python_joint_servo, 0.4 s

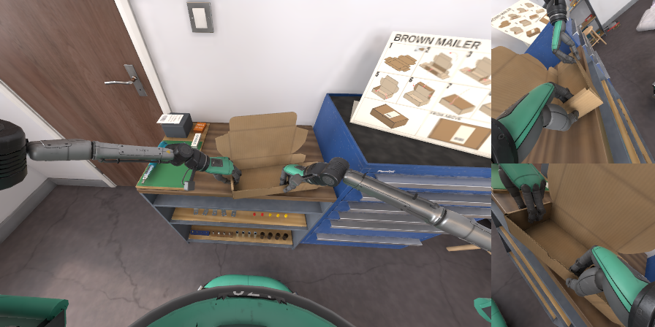R joints 42 54 -64 107 50 -44 31, 451 -121 818, -11 17 -98, 90 43 -2, 0, tips 14 37 124, 21 51 126, 5 50 124, -12 45 121, -28 49 109. L joints 89 45 -122 92 -36 19 100, 469 89 815, 10 -16 -98, -21 96 -18, 6, tips 16 -46 122, 24 -67 125, 6 -67 125, -9 -42 54, -22 -41 51. Torso joints 298. Base. Head 3 45. Camera 106 6 1350, 65 4 -76, 5 -100 0
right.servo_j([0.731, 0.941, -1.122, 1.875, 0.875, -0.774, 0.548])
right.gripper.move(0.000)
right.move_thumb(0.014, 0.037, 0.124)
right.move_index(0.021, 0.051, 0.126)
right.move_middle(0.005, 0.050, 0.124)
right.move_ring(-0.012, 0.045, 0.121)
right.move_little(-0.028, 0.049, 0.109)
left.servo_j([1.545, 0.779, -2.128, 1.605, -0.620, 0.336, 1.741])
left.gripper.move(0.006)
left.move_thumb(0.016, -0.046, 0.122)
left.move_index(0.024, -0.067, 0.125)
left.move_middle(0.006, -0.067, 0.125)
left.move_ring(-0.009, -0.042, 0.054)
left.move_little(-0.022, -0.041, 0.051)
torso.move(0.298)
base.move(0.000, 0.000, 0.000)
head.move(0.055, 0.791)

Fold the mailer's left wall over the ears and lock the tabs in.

right.servo_j([0.732, 0.930, -1.128, 1.854, 0.884, -0.771, 0.534])
right.move_thumb(0.011, 0.058, 0.116)
right.move_index(0.019, 0.035, 0.117)
right.move_middle(0.005, 0.047, 0.122)
right.move_ring(-0.012, 0.044, 0.120)
right.move_little(-0.028, 0.050, 0.109)
left.servo_j([1.520, 0.750, -2.130, 1.562, -0.616, 0.345, 1.740])
left.gripper.move(0.000)
left.move_thumb(0.018, -0.062, 0.115)
left.move_index(0.023, -0.059, 0.123)
left.move_middle(0.006, -0.057, 0.121)
left.move_ring(-0.010, -0.043, 0.056)
torso.move(0.297)
